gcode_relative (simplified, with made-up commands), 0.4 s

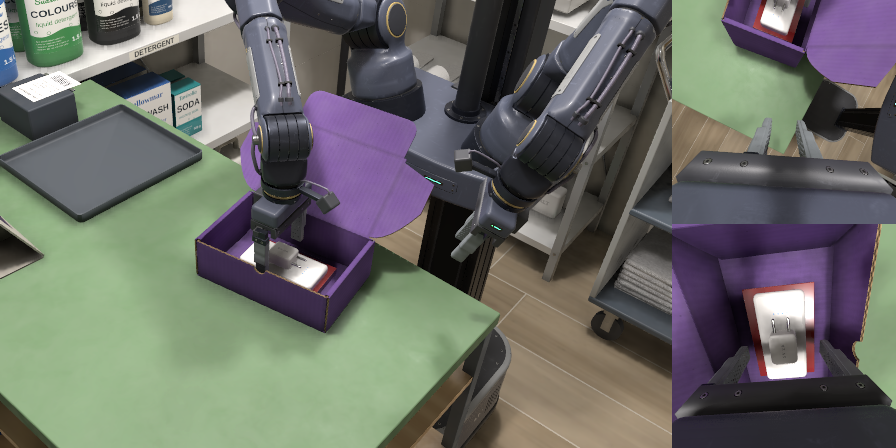R 545 -12 52, 0 0 -100, 99 17 0, 100. L 420 250 147, 7 -37 -93, -91 -40 9, 34. Base. Camera 1268 599 881, -64 -44 -63, -62 78 8

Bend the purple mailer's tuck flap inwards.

T1 G91 G1 X-0.4 Y0.2 Z18.2 A0.0 B0.0 C0.0 S100.4
